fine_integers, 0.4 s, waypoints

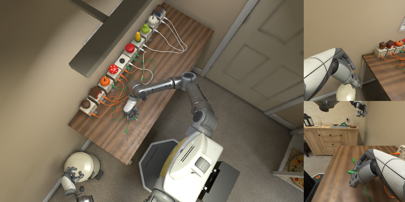R 446 -118 54, -51 16 -85, 31 95 -1, 0, tips 18 39 121, 19 61 123, 7 49 68, -11 47 60. L 520 337 202, 0 -55 -84, -100 0 0, 5, tips 17 -36 122, 18 -66 124, 7 -47 80, -11 -44 72. Base. Camera 245 128 1513, 11 -27 -96, -84 -54 6
44632,-11816,5411,-4072,-25490,-1084,0,1786,3907,12131,1909,6080,12283,720,4870,6772,-1114,4711,5952,51950,33651,20233,18981,-18900,5619,476,1724,-3568,12197,1824,-6644,12399,666,-4685,7967,-1074,-4373,7155,0,0,0

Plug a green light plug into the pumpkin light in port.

47140,-12847,5810,-8153,-24719,-2364,0,1884,5252,11644,2207,4799,11590,719,4876,6715,-1111,4668,5997,51959,33655,20218,18995,-18913,5605,439,1756,-3560,12195,1851,-6572,12386,652,-4711,8006,-1074,-4370,7125,-1,2,-1
